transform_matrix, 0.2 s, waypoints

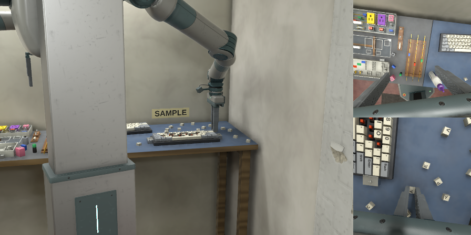R 410 -760 820, 0 0 -100, 96 -27 0, 16. L 568 -18 1073, 0 0 -100, 0 -100 0, 128. Base. Camera -1197 267 1334, 87 -44 -24, -45 -89 0
right matrix: 0.274 0.962 0.000 0.410 0.962 -0.274 0.000 -0.760 0.000 0.000 -1.000 0.820; gripper: 0.016
left matrix: 1.000 0.001 -0.002 0.568 0.001 -1.000 0.002 -0.018 -0.002 -0.002 -1.000 1.073; gripper: 0.128
base: 0.000 0.000 0.000

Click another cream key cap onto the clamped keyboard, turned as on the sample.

right matrix: 0.278 0.961 -0.001 0.410 0.961 -0.278 0.002 -0.759 0.002 -0.001 -1.000 0.835; gripper: 0.009
